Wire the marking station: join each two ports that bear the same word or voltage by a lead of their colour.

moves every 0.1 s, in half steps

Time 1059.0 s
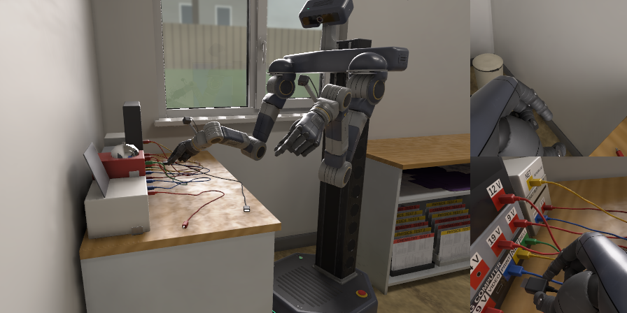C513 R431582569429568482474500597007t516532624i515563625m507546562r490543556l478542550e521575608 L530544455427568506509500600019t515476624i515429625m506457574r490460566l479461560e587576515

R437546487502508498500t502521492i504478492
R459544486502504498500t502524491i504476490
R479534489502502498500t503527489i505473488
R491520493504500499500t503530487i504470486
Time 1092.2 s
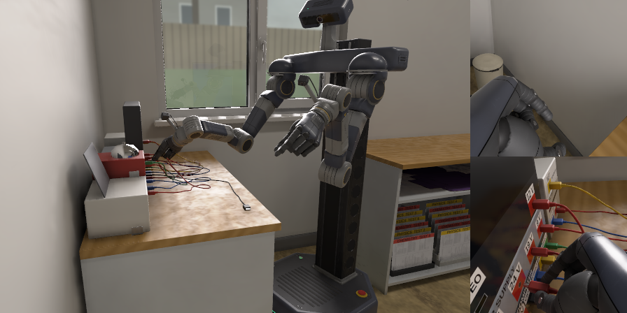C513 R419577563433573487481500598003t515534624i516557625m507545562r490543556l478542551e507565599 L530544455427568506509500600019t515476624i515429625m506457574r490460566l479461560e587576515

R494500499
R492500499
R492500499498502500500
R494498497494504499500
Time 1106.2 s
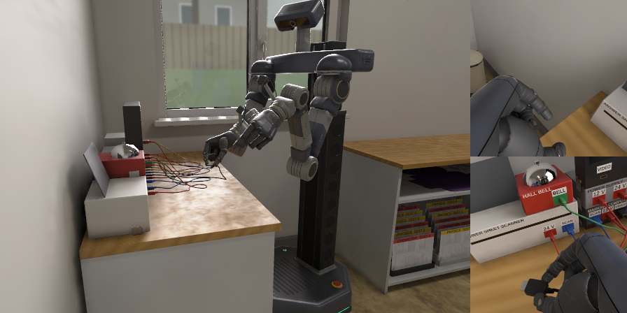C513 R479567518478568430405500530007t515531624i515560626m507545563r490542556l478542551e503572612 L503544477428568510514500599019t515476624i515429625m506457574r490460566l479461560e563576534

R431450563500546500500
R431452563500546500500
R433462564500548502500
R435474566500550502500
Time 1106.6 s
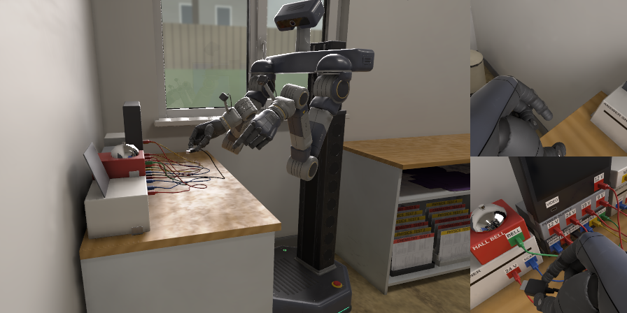C513 R463557532456568441420500561007t515531624i515560626m507545563r490543556l478542550e500568608 L503544477428568510514500599019t515476624i515429625m506457574r490460566l479461560e563576534

R437480566500550500500
R437482564500550500500e501490478
R433484562502550500500e514494472
R430490557502548500500e518492468
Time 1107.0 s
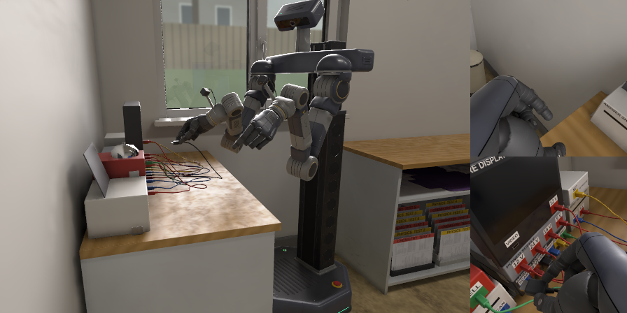C513 R447554546437568462449500586007t515531624i515560626m507545563r490543556l478542550e500566603 L503544477428568510514500599019t515476624i515429625m506457574r490460566l479461560e563576534

R418502541500544502500e513484463
R410518524500538502500e510478459
R424530508502526500500e505478464
R448538495502516500500e499482478
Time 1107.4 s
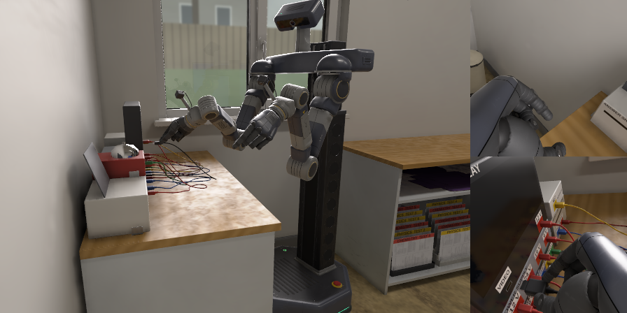C513 R429557553430569482474499597007t515531624i515560626m507545563r490543556l478542550e502562596 L503544477428568510514500599019t515476624i515429625m506457574r490460566l479461560e563576534

R471532494502510500500
R484520498502506500500
hold
R500500502
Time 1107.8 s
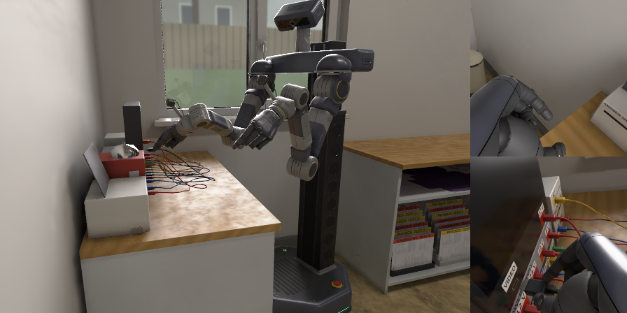C513 R424562552429569487480498598007t515531624i515560626m507545563r490543556l478542550e501560594 L503544477428568510514500599019t515476624i515429625m506457574r490460566l479461560e563576534

hold
hold
R498496500500500498500
R496494497500502498500
R494494497
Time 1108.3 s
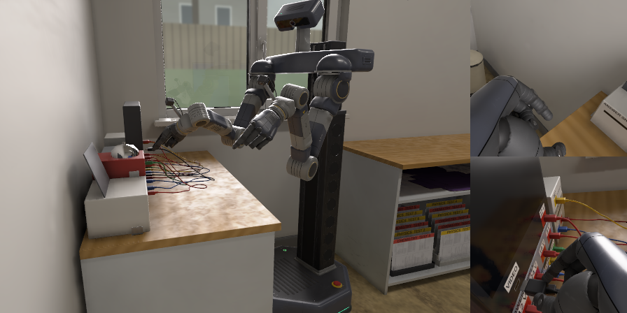C513 R424562551429569487480498598007t515531624i515560626m507545563r490543556l478542550e500559593 L503544477428568510514500599019t515476624i515429625m506457574r490460566l479461560e563576534

R494498497
R494500501
R492500501
R492500501498502500500
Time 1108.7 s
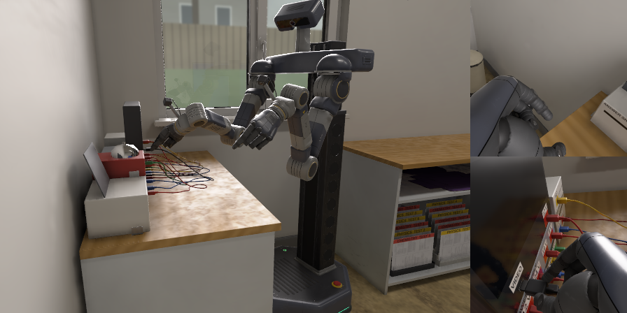C513 R422562551429569487480498598007t515531624i515560626m507545563r490543556l478542550e500558592 L503544477428568510514500599019t515476624i515429625m506457574r490460566l479461560e563576534

R494498499496504497500
R494500499490506497500
R492500499484506498500t506531487
R490500501484504498500
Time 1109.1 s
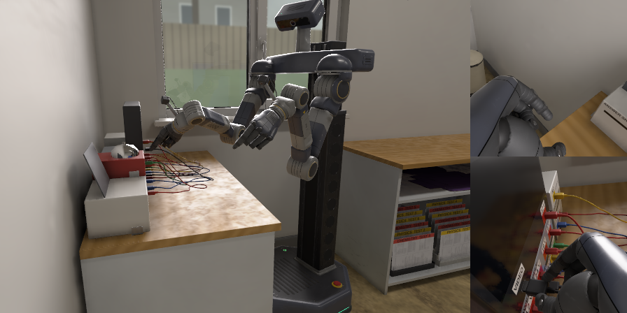C513 R422562551430570486485505599006t513531624i515561626m507545563r490543556l478542550e499556591 L503544477428568510514500599019t515476624i515429625m506457574r490460566l479461560e563576534

R490500501488502498500
R490502499
R490502499498500500500
hold
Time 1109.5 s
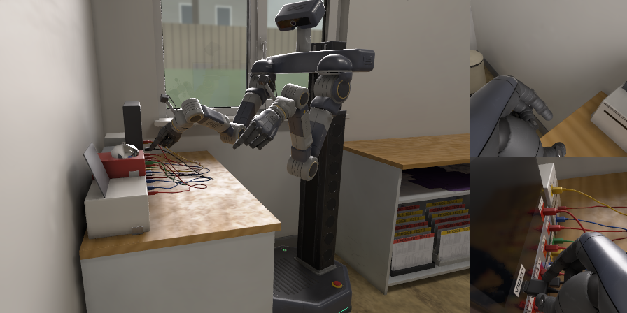C513 R421562551430570483486510599006t513532624i515561626m507545563r490543556l478542550e499556591 L503544477428568510514500599019t515476624i515429625m506457574r490460566l479461560e563576534

hold
hold
R490502497489504507500t509535484i508463480
R486502496482508512500t510537482i509461478
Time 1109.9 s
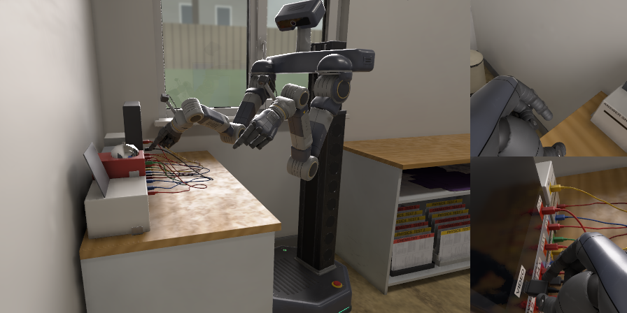C513 R421562550428567482488514598006t512532624i515561626m507545563r490543556l478542550e499556591 L503544477428568510514500599019t515476624i515429625m506457574r490460566l479461560e563576534

R485502494480510515500t510538481i509460477
R483502490481510518500t511538481
R480502487483510518500t509537482
R480502487486508516500
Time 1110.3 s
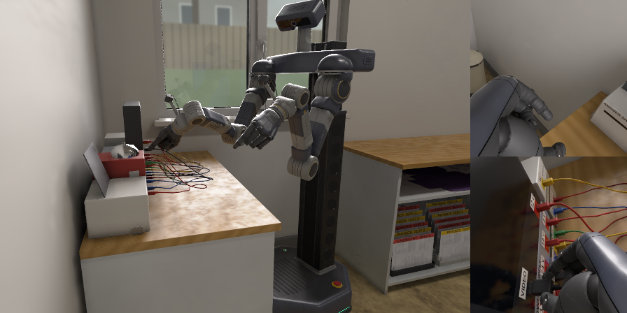C513 R420561549420557482495524597004t507536622i515564626m507545563r490543556l478542550e500557591 L503544477428568510514500599019t515476624i515429625m506457574r490460566l479461560e563576534

R477500489490506511500
R477500491493502505500
R481500493496500501500
Rt514530485i510453475
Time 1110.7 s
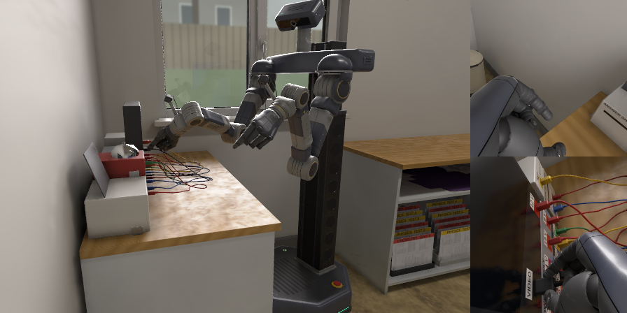C513 R418561549418554483498527596001t505540620i515567627m507545563r490543556l478542550e500556590 L503544477428568510514500599019t515476624i515429625m506457574r490460566l479461560e563576534

R484500496
R484500498
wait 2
R492502503t514526488i509456478m500500501r500500501l500500501
R497502508500498500500t512511497i505472490m500501503r500498504
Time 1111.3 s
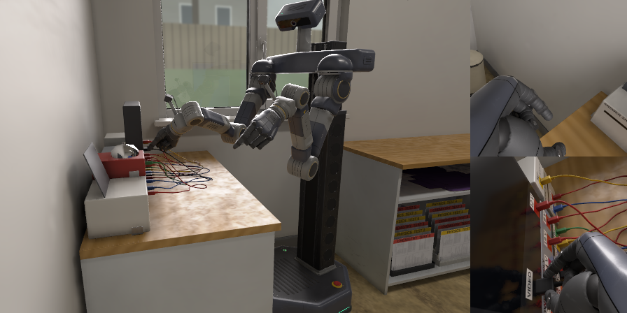C513 R419561549418554482497527596001t504540620i515566627m507545563r490543556l478542551e500556590 L503544477428568510514500599019t515476624i515429625m506457574r490460566l479461560e563576534

R497502510500500500500t511493503i501494498m500499506r500498507l501498504
R497500508t510488503i499503499m500498509r500498508l501498505
R497498506500500502500t510488503m500499508r500499506
Rt506491501i498505499r500499505l500499503
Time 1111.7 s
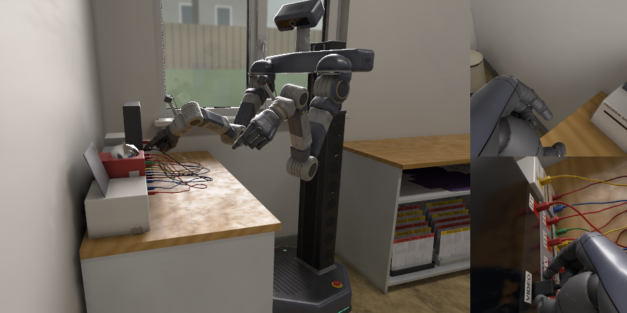C513 R418561550418554483498527596012t515528624i515567626m507543572r490541564l479540556e500557591 L502544476428568510514500599019t515476624i515429625m506457574r490460566l479461560e563576534

Rt501497500i499502499r500500502
Rr500500501l500500502
Ri500499500
Rt499501500l500500502
hold
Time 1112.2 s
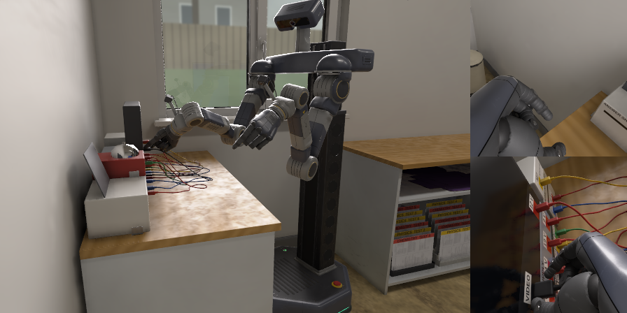C513 R418561550418554483497527596016t515525624i515568625m507544574r490540566l478539559e500557591 L503544477428568510514500599019t515476624i515429625m506457574r490460566l479461560e563576534

hold
R502500502
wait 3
R502500502t500491500i500509500
R504500503t500482500i500518500
Rt500480500i500520500
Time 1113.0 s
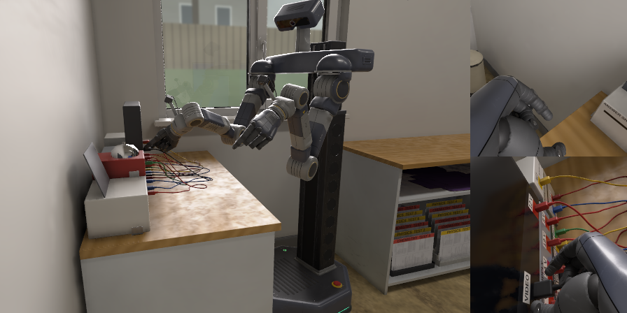C513 R419562550418554483497527596027t515518624i515576625m507544574r490540566l478539559e501557591 L503544477428568510514500599019t515476624i515429625m506457574r490460566l479461560e563576534

R506496503
R511488506t500490500
R521478507t500494500
R545464514t500499500e527510494
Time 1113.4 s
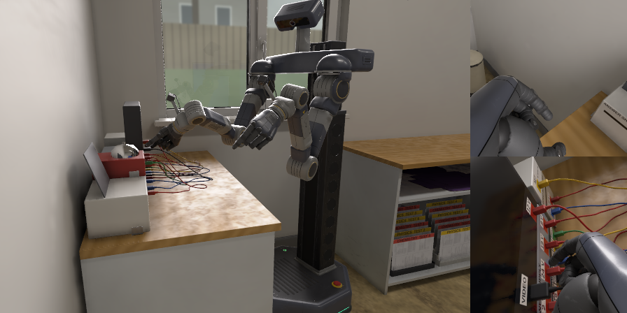C513 R421559551418554483497527596049t515503624i515589625m507544574r490540566l478539559e501558591 L503544477428568510514500599019t515476624i515429625m506457574r490460566l479461560e563576534

R570454522e554518487
R599456532e578526488
R614462536e592528492
R604470534t500501500e583522497
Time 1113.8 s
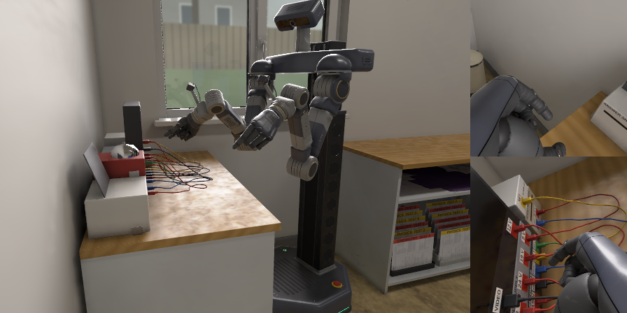C513 R441550557418554482497527596048t515503624i515589625m507544574r490540566l478539559e517563589 L503544477428568510514500599019t515476624i515429625m506457574r490460566l479461560e563576534

R583478529e567512499
R556486522e546506500
R533492512e526502500
R515496506e510500497
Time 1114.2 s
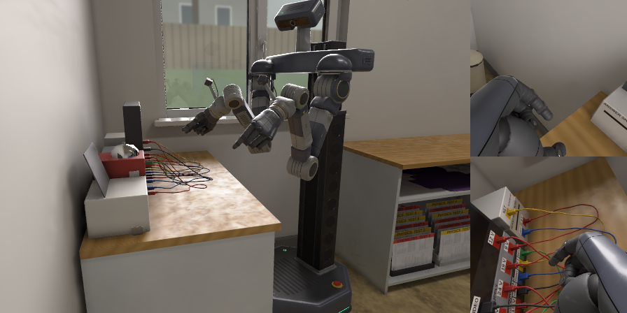C513 R454547561418554482497527596048t515504624i515589625m507544574r490540566l478539559e528565590 L503544477428568510514500599019t515476624i515429625m506457574r490460566l479461560e563576534

hold
hold
hold
hold
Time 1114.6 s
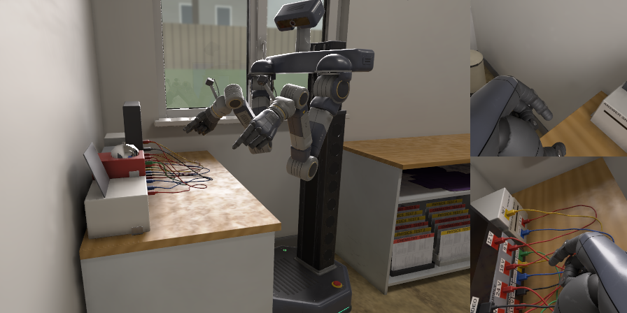C513 R454547561418554483497527596048t515504624i515589625m507544574r490540566l478539559e528565589 L503544476428568510514500599019t515476624i515429625m506457574r490460566l479461560e563576534

hold
hold
hold
hold
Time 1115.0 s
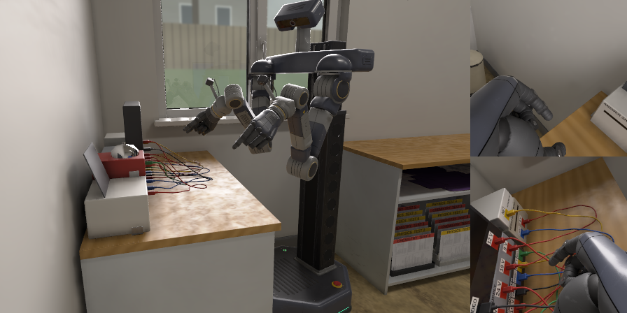C513 R454547561418554483497527596048t515504624i515589625m507544574r490540566l478539559e528565589 L503544477428568510514500599019t515476624i515429625m506457574r490460566l479461560e563576534

done
